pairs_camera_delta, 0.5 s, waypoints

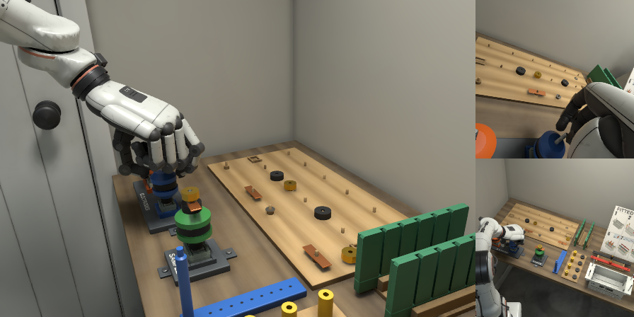R -138 35 713, 9 90 43, 99 -2 -16, 30, tips 23 30 157, 23 102 159, 9 62 105, -14 59 91, -31 56 82. Camera 1228, -5 -92 -38

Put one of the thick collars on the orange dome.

position x=-2 y=-15 z=-7 rotation rx=-0.4 ry=-0.1 rz=+0.7 grip=+1 thumb thumb_x=+0 thumb_y=+0 thumb_z=+0 index index_x=+0 index_y=+0 index_z=+0 middle middle_x=+0 middle_y=+0 middle_z=+0 ring ring_x=+0 ring_y=-2 ring_z=+2 little little_x=+0 little_y=+0 little_z=+1
